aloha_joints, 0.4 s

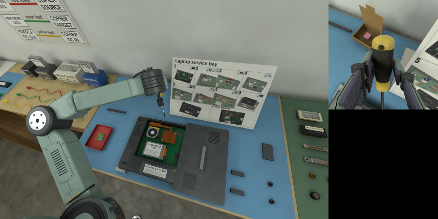R joints -53 112 72 114 103 94 92, 769 -9 1053, 60 25 -76, 41 -91 3, 32. Torso joints 618. Base. Camera 342 -226 1562, 50 25 -83, 28 -95 -12
[-0.930, 1.962, 1.250, 1.995, 1.793, 1.638, 1.611, 0.27, 0.618, 0.000, 0.000, 0.000]

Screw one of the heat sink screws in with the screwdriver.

[-0.876, 1.889, 1.255, 2.189, 2.045, 1.495, 1.690, 0.00, 0.617, 0.000, 0.000, 0.000]
